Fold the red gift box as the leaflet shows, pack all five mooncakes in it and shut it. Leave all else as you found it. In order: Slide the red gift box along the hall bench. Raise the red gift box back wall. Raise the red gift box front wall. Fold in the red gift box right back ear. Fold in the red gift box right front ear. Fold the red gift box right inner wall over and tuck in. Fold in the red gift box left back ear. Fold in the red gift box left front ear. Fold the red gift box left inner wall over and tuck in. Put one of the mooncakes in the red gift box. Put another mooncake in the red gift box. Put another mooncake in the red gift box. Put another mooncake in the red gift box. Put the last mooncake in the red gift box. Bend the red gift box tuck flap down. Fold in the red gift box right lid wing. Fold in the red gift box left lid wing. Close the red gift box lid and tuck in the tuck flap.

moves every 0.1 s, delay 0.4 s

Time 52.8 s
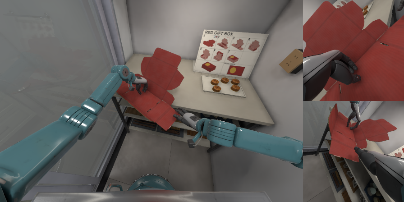C550 R545623308499600503476496597029t556604575i527643597m504653602e622575259 L486621372501600501425501434016t515469625i521437625m504438625e439579292 E500550

R502522516 L497509498
R498520509 L497507498
R492512497 L497505498
R489505491500501500500 L497505500t499509501
R488502491 L498505503t499506500
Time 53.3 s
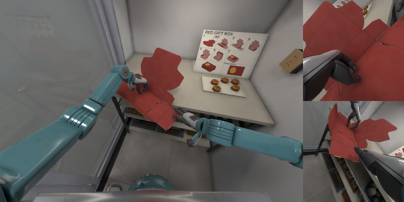C550 R545624310499600503476496597029t556604575i527643597m504653602e621575260 L486621372501600501425501434016t515469625i521437625m504438625e439579292 E500550

R488501491 L498505505t499504500
R487501489501499500500m500500501 L498505506t498501500
R487501489501498500500 L498505506t498498499
R487501490500496500500i500499501 L498505507t498495499
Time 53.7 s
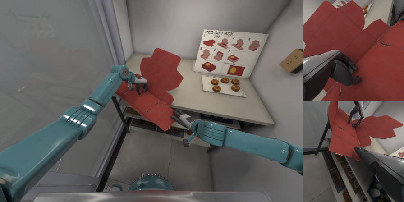C550 R543630310499600503476497597030t556604575i526644596m504653602e619579259 L486621371500600500425500434021t515474626i521437625m504438625e439579292 E500550

R488501491500494500500m502501499 L498505507t498493499
R489501492500493500500 L499505506t499492499
R491501494500492500500m503500500 L499505505t499491499
R494500495500492500500m502500499 L499505504t500492499
